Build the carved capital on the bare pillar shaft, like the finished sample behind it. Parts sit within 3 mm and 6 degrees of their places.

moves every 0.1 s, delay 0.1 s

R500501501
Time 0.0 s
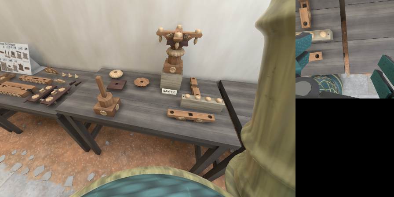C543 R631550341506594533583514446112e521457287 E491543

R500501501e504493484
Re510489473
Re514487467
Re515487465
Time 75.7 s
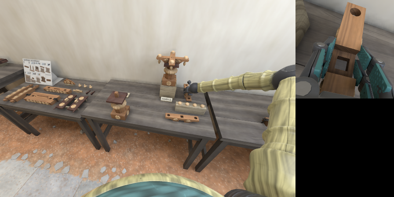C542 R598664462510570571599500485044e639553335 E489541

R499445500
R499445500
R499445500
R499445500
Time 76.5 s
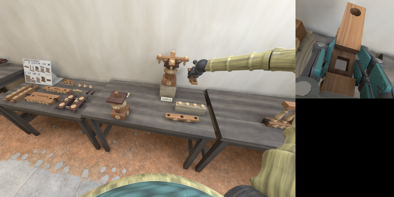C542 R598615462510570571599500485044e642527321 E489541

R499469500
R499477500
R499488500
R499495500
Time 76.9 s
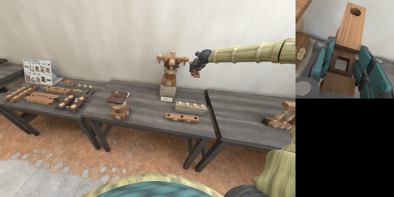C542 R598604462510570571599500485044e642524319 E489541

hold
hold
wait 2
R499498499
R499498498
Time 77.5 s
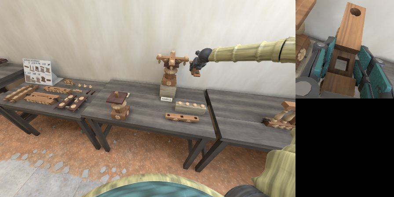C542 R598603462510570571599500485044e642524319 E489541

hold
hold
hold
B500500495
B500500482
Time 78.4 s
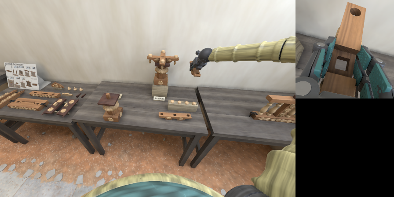C542 R598603462511570571599500485044e645524315 E489541

B500500448
B500500461
R496499500 B500500479
hold
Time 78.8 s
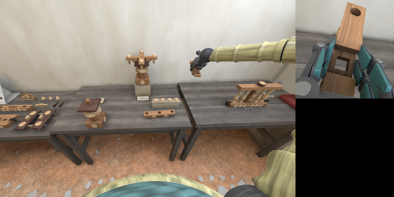C542 R598603462510570571599501486044e642524319 E489541

R494499501
hold
hold
hold
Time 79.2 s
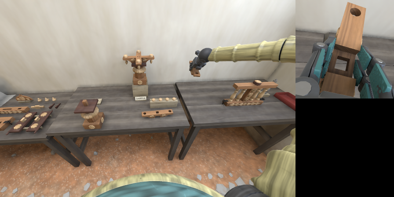C542 R597603462511570571599500485044e642523319 E489541

hold
hold
hold
hold
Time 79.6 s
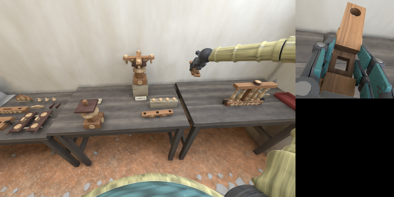C542 R598603462510570571599500485044e642524319 E489541

hold
E511501
E534502
E561504
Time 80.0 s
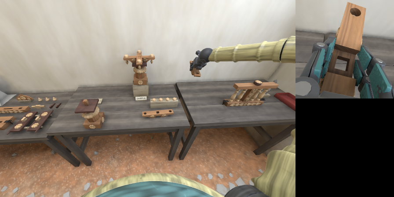C542 R603603460512570571599500483044e644524316 E491541

E575504
E566504
hold
hold
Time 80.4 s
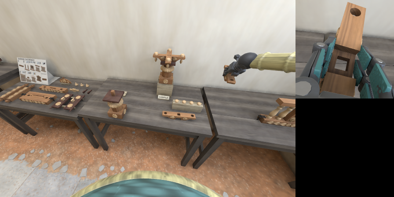C543 R665603421532570564590500456044e664523271 E507542

hold
hold
hold
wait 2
R487497496500499500500
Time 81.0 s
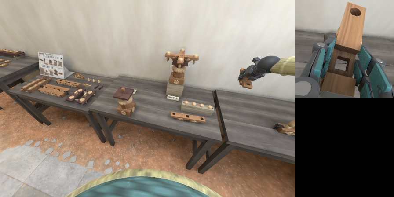C543 R672602415534570563588500452044e665523265 E509543

R474494492500497500500
R461492488500492500500
R452492486500488500500
R447492486500486500500
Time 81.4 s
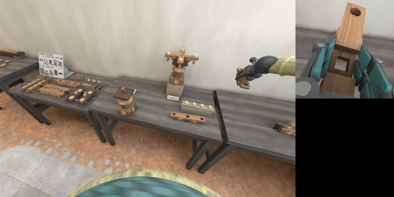C543 R662601412530570565591500458044e666522262 E509543

R445493487500485500500
R444492489500485500500
R443493490500486500500
R442493491500486501500
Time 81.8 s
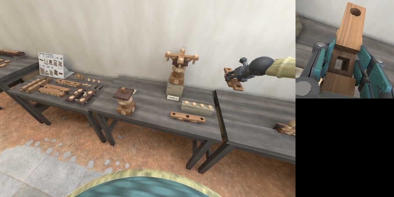C543 R636598406514569571598500480044e666519258 E509543

R442493491499486501500
R443494492499486500500
R443494493500486500500
R442495495500486500500
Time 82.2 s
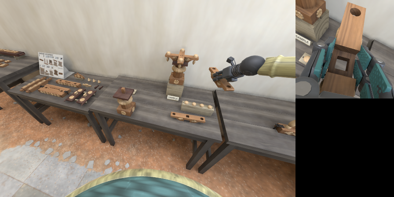C543 R612595402500570572600500500044e663514260 E509543

R442496496500486500500
R442496497500486501500
R442496497500486501500
R442496498500486500500
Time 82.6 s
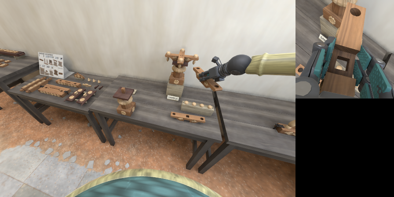C543 R590594401487570571598500518044e658511266 E509543

R442496500500486500500
R442497501500486500500
R442498502500486501500
R442498503500486501500
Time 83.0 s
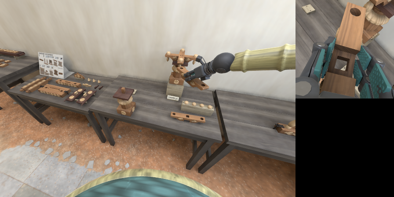C543 R565593401473570566592500538044e650505276 E509543

R442499504500486500500
R442499505500486500500
R442500507500486501500
R443501508500485501500
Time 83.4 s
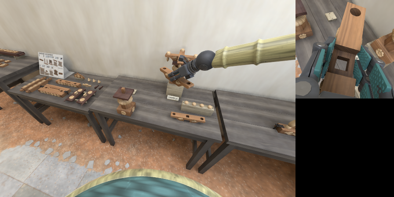C543 R540592403460570559583500556044e639503289 E509543

R444502509501485501500
R444502510501485501500
R444503512500486501500
R444505513500485501500
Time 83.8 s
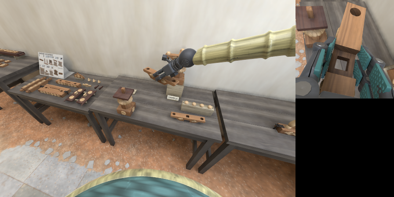C543 R516593407448570549568500573044e631511305 E509543

R445506515501485501500
R447508516501485501500
R448510516500485501500
R453513517500485501500
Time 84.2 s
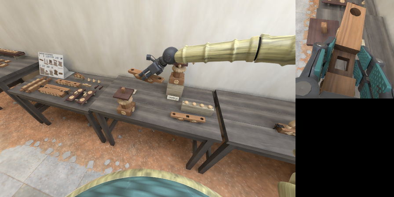C543 R489597414437570534547500588044e618532327 E509543

R459514516501487501500
R468516514501490501500
R475516511501493501500
R483517508
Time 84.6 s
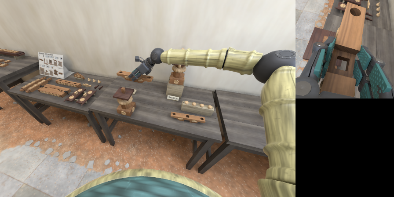C543 R474603419432570523532500595044e609545336 E509543

R490517505500499500500
R496510501
R500502500
hold
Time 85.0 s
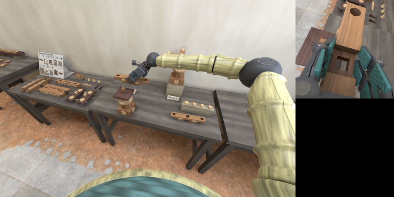C543 R469610422431569520528500596044e604552340 E509543

hold
hold
hold
R500500500
hold
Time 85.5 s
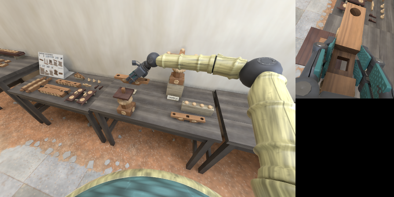C543 R469610422431569520529500596044e605552340 E509543

hold
hold
R490500494e494493501
R479501488
R471502484
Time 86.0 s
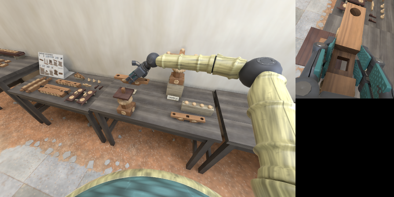C543 R467610421431569520528500596044e603551340 E509543

R471502484500501499500
R476503486
R483503490
R489506494
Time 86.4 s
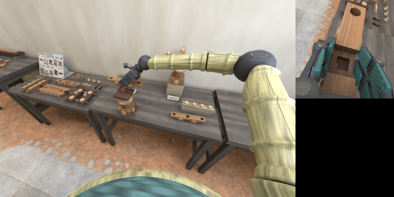C543 R455611415432570521530500596044e595545342 E509543

R493507496
R496507497
R499507499
R500507500
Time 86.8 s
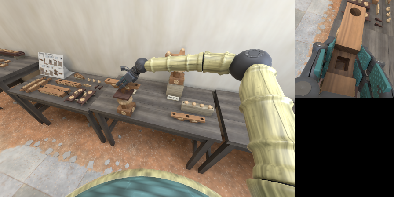C543 R452615413432570521529500596044e593546343 E509543

R501507500
R500504499
R500501499
hold
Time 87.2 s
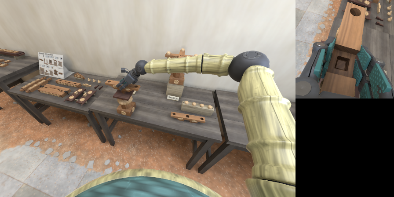C543 R452617413432570521529500596044e593547343 E509543

hold
R500508500
R500516500
R500517500e499508502
